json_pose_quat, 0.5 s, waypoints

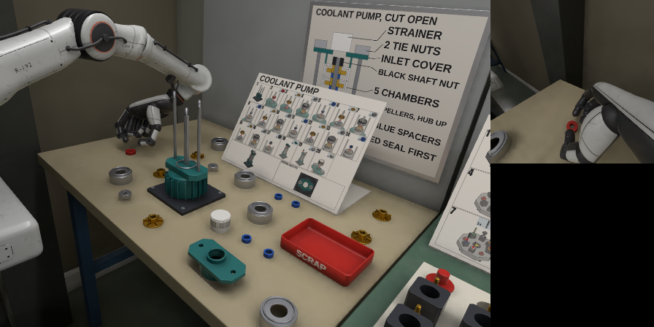R 558 231 30, -54 -23 -81, -38 93 -1, 19, tips 24 38 154, 24 95 156, 9 61 106, -14 57 93, -31 55 85. Base. Camera 46 -711 457, 68 61 -41, 69 -72 7
{"arm": {"position": [0.558, 0.231, 0.030], "rotation": [0.304, 0.180, -0.933, 0.065], "gripper": 0.019, "thumb": [0.024, 0.038, 0.154], "index": [0.024, 0.095, 0.156], "middle": [0.009, 0.061, 0.106], "ring": [-0.014, 0.057, 0.093], "little": [-0.031, 0.055, 0.085]}, "base": [0.000, 0.000, 0.000]}

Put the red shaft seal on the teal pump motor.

{"arm": {"position": [0.555, 0.238, 0.002], "rotation": [0.301, 0.182, -0.934, 0.061], "little": [-0.030, 0.055, 0.085]}}
